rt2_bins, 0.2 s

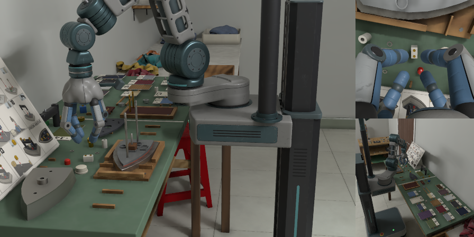R 418 350 77, 0 0 -100, 56 83 0, 34, tips 0 -27 158, 26 0 157, 0 26 157, -26 0 157. Base. Camera -13 1470 493, 15 -94 -31, -99 -15 -2

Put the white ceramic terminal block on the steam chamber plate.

0 129 125 126 127 127 126 200 128 128 128 128 128 128 128 128 128 128 128 128 128 128 128
